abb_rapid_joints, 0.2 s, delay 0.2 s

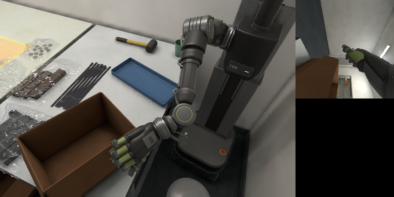R joints 123 7 23 65 65 51 -120, 719 -203 253, 29 -75 -59, 94 11 31, 0, tips 62 87 74, 26 81 95, 5 85 100, -15 79 95, -35 70 82. Torso joints 719. Camera 905 -10 797, -57 -33 -75, -52 85 2
MoveAbsJ [123.3,6.6,23.4,65.3,64.6,50.8,-120.0], vmax, fine, tool0;
g_MoveTo 0.0;
Set_thumb [61.6,86.9,74.0];
Set_index [25.5,81.1,94.7];
Set_middle [4.9,85.5,99.7];
Set_ring [-14.7,79.3,95.0];
Set_little [-34.8,69.8,82.2];
Set_torso [719.3];

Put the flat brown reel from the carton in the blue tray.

MoveAbsJ [123.4,6.6,23.4,65.2,64.7,50.8,-120.1], vmax, fine, tool0;
g_MoveTo 30.9;
Set_thumb [66.7,36.3,101.9];
Set_index [25.5,102.5,102.0];
Set_middle [5.9,98.5,104.3];
Set_ring [-14.2,90.3,100.5];
Set_little [-34.3,77.3,86.7];
